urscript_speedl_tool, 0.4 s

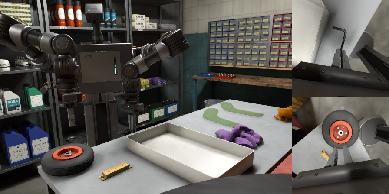R -292 284 833, 0 100 0, -36 0 93, 18. L -80 398 1073, -4 100 -4, -79 -1 61, 4. Base. Camera 460, -1 23 97, 100 3 0

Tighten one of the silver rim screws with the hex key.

speedl(in_tool([-0.042, 0.006, -0.159, -0.01, -0.01, -0.70]), a=5) # right
rq_move(213) # right
speedl(in_tool([0.093, -0.007, -0.089, -0.09, 0.63, 0.06]), a=5) # left
rq_move(255) # left
set_base([0.000, 0.000, 0.000])
